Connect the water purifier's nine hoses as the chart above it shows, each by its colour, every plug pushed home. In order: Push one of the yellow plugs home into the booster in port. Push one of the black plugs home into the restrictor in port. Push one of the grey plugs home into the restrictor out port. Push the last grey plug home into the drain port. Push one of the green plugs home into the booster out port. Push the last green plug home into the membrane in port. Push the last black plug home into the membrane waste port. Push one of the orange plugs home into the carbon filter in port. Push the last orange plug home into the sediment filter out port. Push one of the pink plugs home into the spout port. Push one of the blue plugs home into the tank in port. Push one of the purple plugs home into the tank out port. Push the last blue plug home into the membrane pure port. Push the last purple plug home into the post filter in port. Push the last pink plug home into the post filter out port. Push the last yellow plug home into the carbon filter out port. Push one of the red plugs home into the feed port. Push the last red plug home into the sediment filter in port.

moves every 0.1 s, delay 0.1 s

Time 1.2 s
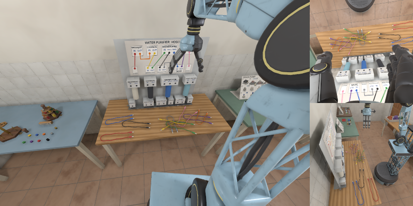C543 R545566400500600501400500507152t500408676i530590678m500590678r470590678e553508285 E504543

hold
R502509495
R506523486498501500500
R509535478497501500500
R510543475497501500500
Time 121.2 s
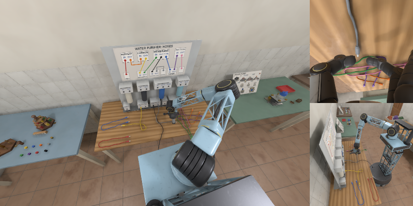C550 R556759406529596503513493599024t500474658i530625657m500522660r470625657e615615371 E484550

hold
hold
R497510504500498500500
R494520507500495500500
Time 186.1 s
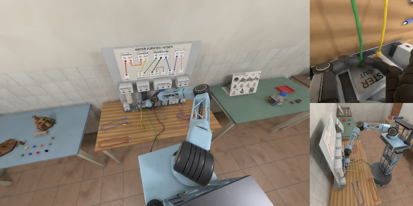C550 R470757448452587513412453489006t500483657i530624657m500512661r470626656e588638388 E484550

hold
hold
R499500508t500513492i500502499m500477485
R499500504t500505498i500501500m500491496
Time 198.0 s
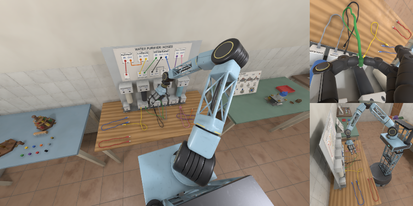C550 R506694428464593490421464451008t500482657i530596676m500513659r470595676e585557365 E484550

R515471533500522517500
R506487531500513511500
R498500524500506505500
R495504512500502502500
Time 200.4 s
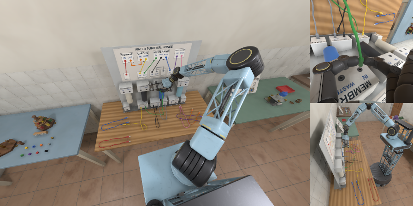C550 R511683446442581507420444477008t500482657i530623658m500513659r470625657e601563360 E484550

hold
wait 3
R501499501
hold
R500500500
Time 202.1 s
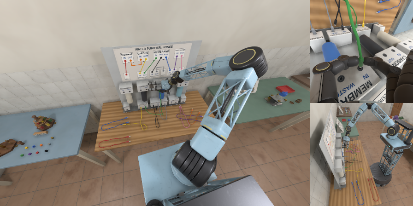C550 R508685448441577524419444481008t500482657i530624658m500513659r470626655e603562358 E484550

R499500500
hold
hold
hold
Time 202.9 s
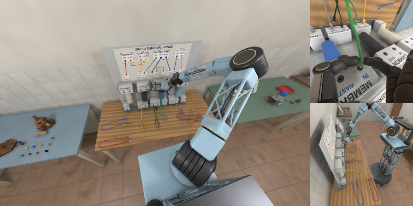C550 R508685449441576528419444482008t500482657i530624658m500513659r470626655e604562357 E484550

R498502507502501500500
R497502505
R497502504
R497502505
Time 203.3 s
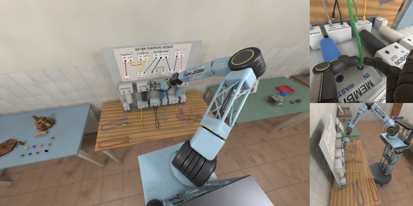C550 R507686452442575530419444482007t500482657i530624658m500513659r470626655e603563359 E484550

R497501505
R498500506
R498500507
R498501506
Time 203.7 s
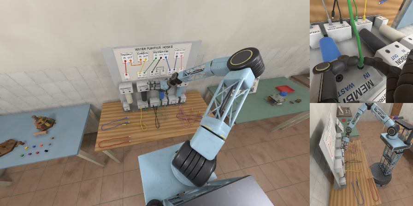C550 R506686453442575531419444482007t500483657i530624658m500513659r470626655e603564360 E484550

hold
hold
R498501509
R497501513
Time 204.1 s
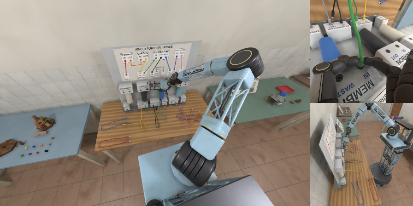C550 R506686453442575531419444482007t500483656i530624658m500514659r470626655e603564360 E484550

R497500516
R497501517
hold
R497501512
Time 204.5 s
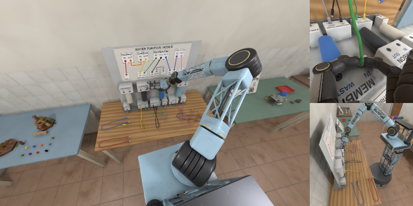C550 R506686456441575530419444482007t500483655i530624658m500514658r470626655e602565362 E484550

hold
hold
R498501506t500508496i500502498m500485493
R499500500t500501500i500501500m500499500
R500500493499498500500t500499500m500499500
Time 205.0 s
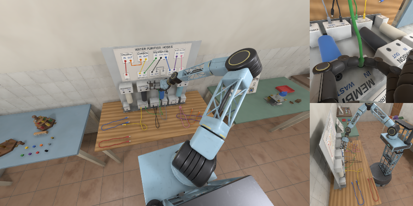C550 R506686456442575531419444482008t500483656i530624658m500514659r470626655e602565361 E484550

R501500487499496500500m500499500
R502499482499496500500t500500499i500499501m500499499
R503498483500496500500t500500499i500501500m500500499
R502499490t500497500m500504500
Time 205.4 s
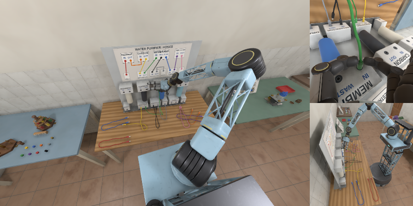C550 R507686451441575529420444480010t500481656i530624657m500515659r470626655e605564358 E484550

Rt500497501m500505501r500499501
hold
Rt500499502m500503501
Rt500499501r500499501
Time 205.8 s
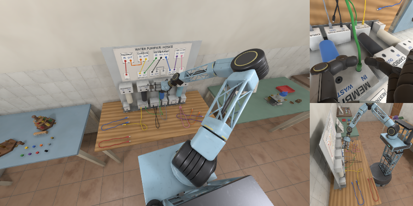C550 R507685448440575527420444478016t500479656i530623659m500518660r470626656e606564357 E484550

Rt500503501i500502498m500499500
Rt500506500m500495500
hold
Rt500504500m500495500
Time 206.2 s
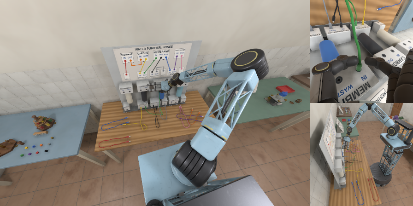C550 R507685448440575527420444478012t500481658i530622659m500517660r470625657e606564357 E484550

Rt500503500m500495500
Rt500503500m500495500
Rt500504500m500495500
Rt500504500m500495500
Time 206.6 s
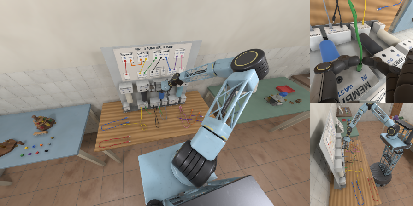C550 R507685448440575527420444478004t500484658i530622659m500511660r470625657e606564357 E484550

Rt500500499m500495500
Rm500494499
R499500500t500507495i500501499m500489493r500497503
Rt500515491i500497502m500480486r500493506
Rt500521487i500494505m500474479r500493506
Rt500519489i500492506m500475481r500492506
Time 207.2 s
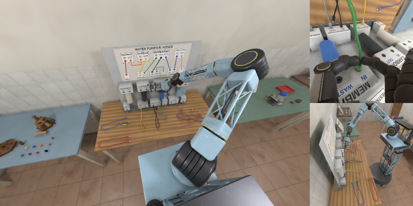C550 R507685448440575527420444478000t500485658i530620661m500507659r470623659e606564357 E484550

Ri500494504r500492506
Ri500496503r500492506
Ri500499501r500492505
R499499503t500516490m500476483r500492505
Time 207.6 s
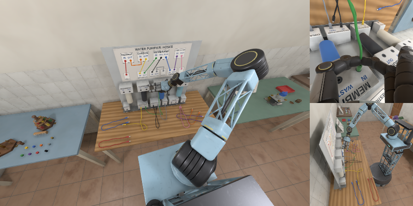C550 R507685448440575527420444478000t500488657i530607671m500506658r470613666e606564357 E484550

R498499507r500492505
R498500510r500492505
R498500512i500499500m500475483r500492504
R498500514r500495502
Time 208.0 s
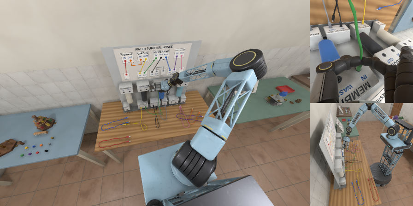C550 R507685449440575527420444478000t500488657i530609670m500506658r470603672e606565359 E484550

R498499516i500499500r500497501
Ri500495503r500496502
R497499515i500493504
Rr500497501
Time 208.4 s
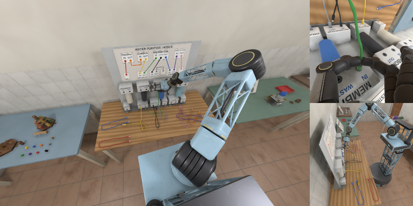C550 R507686451440575527420444478000t500488656i530606671m500506658r470597675e605566360 E484550

hold
Rm500476484
R498499511t500509494i500505497m500484490r500508496
R499499507t500497499i500515491m500502498r500517491
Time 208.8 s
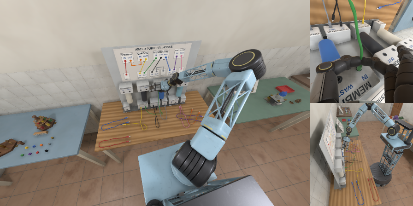C550 R507686450440575527420444478000t500488656i530600674m500506658r470594676e605565360 E484550

R499499502t500488503i500520486m500515502r500525484
R501498498t500486504i500518486m500517503r500519487
R507492491t500487502m500516503r500514490
R515487483499498499500t500492500i500508493m500507501
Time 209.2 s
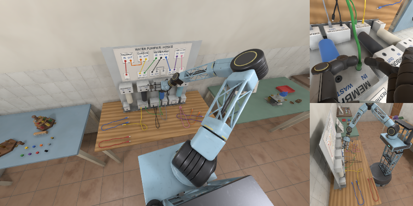C550 R507685448440575528420444478018t500478658i530617664m500520659r470618662e606564357 E484550

R526487474498494498500t500498499m500501500r500505496
R535492468497489497500t500501500e520492474
R541500465497483495500t500502500
R543508463496479492500i500505496
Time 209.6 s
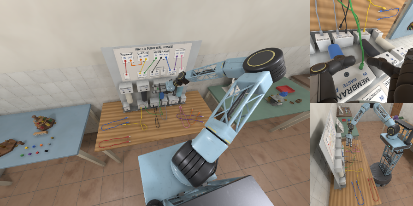C550 R520680436440578519421447470026t500474658i530621660m500523660r470624657e612559348 E484550

R542515462496478488500
R540520461497479485500
R537523460499481483500i500501499
R537524461501483482500
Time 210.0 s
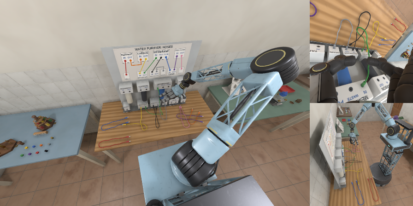C550 R535686421450587501425457450025t500475658i530625657m500523660r470625657e615556341 E484550

R534524463504486482500
R530522465505489485500
R525516471503493490500
R520510479502497494500
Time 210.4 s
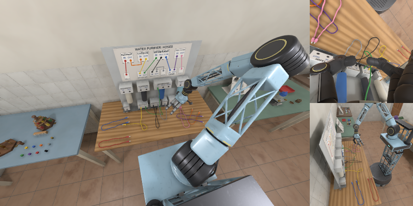C550 R552698403474597498430480432024t500475658i530625657m500523660r470625657e608546338 E484550

R512505489
R503501496
hold
hold
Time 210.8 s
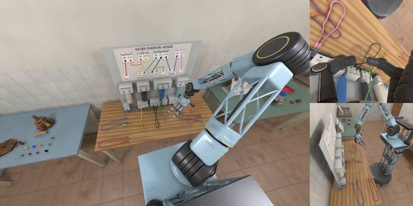C550 R556700399477597499430483431024t500475658i530625657m500523660r470625657e606543336 E484550

R494507493501504500500t500498500m500502500
R486514486503508501500
R481518482504511502500
R480519481505513502500
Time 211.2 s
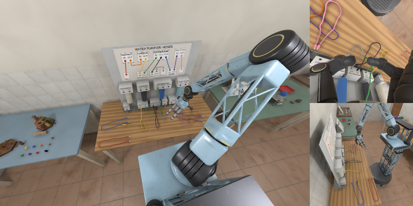C550 R552704396477597503425484436027t500474658i530625657m500524660r470625657e604542338 E484550

R481518482505512502500
R483515485504510501500
R485514487503508501500
R486513488503508501500
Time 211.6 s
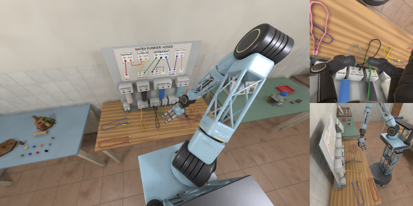C550 R544712389475596514415486449028t500473658i530625657m500525660r470625657e591539345 E484550

R486513489504508500500
R483513491504508500500e458502523
R480514492504509500500e464507524
R481514493503509499500e469511523
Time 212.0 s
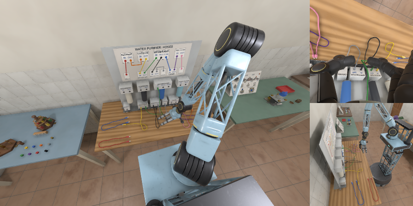C550 R538717385476595521410487458028t500473658i530625657m500525660r470625657e575539354 E484550

R477516495504510499500e469515525
R468519498505512499500e467523530
R462522502505513498500e468530534
R459524506505513498500e469536535
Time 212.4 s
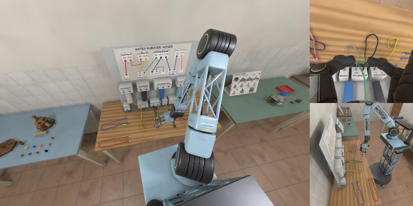C550 R525725384482593531404490475028t500473658i530625657m500525660r470625657e562546366 E484550

R458526509505513498500e460539533
R459528514505512499500
R462530517505510499500
R472526517504507500500
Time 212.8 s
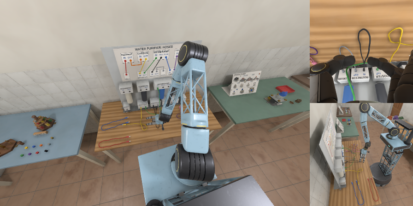C550 R510735388490591539401493491028t500473658i530625657m500525660r470625657e546562380 E484550

R482520515503504500500
R491510509502502500500
hold
hold
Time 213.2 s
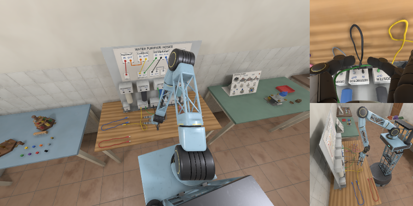C550 R501744394494590544400494499028t500473658i530625657m500525660r470625657e535573386 E484550

hold
R498510505t500503500m500498500e504512506
R496520508500499500500t500501500m500499500
R496523509500498500500t500505498i500497502m500493497r500497503
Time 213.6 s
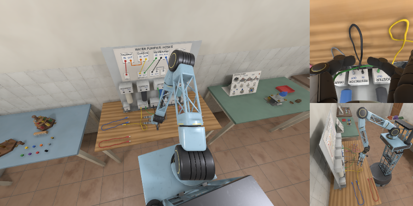C550 R501747396494590544400494499027t500474658i530625657m500524660r470625657e535575387 E484550

R496519508t500501500i500499500m500499500r500500501
R498511504t500501500m500498500
Rt500505498i500497503m500491497r500498502
Rt500500501i500502499m500500501r500501499
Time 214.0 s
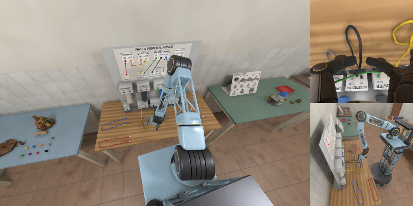C550 R500754398493590544400494497022t500476657i530623657m500521659r470624658e534583390 E484550

Rt500501500i500501500m500498500r500501499
Rt500500501i500502498m500502502
Rt500504501m500496501
hold
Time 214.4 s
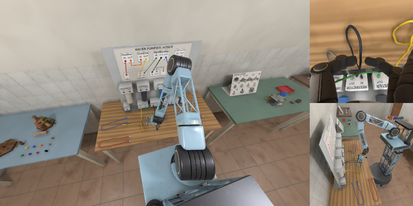C550 R500754398493590544400494497017t500478658i530624658m500518659r470623658e534583390 E484550

Rt500505500m500496500
Rt500505500m500495500
Rm500495500
Rt500504500m500495500
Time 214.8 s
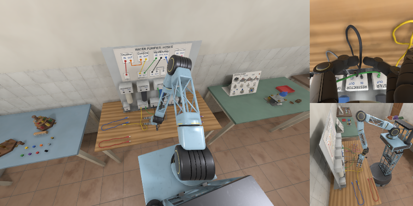C550 R500754398493590544400493497007t500483658i530620661m500513660r470623659e534583390 E484550

Rt500504500m500495500
Rt500505500m500495500
Rt500500499m500499499
Rt500508495i500503498m500488493r500499500
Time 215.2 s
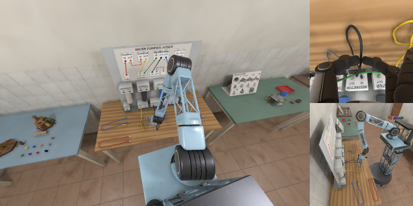C550 R500754398493590544400493497003t500485660i530620661m500511662r470623659e534583390 E484550

Rt500514490i500499501m500477485r500496503
Rt500519487i500495504m500471479r500493506
Ri500491507r500493505
Ri500491506m500473481r500495504
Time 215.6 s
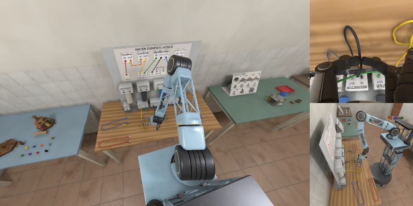C550 R500754398493590544400493497000t500486658i530620662m500509660r470616665e534583390 E484550

Rt500518489i500492506r500495503
Ri500492505r500494504
R500498500i500492505
R500489496498498500500i500496502r500494504
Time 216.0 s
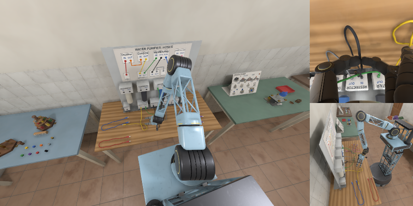C550 R500754398493590544400493497000t500486657i530608670m500509659r470608670e534583390 E484550

R501478491497495500500i500496502e507473489
R503472488496494500500i500496502
R503471487496494500500i500495503r500499500
R502472487496493500500i500495502r500501499
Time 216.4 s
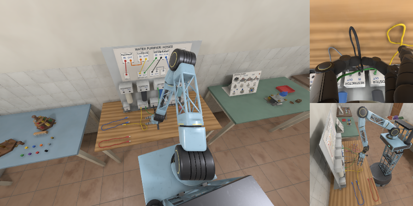C550 R500744394490591539401493490000t500486657i530602673m500509659r470603673e536573386 E484550

R503474487496492499500r500500499
R505478487496488499500r500497501e510472483
R505484487496484499500i500497501r500496502
R506489489497482500500r500494503
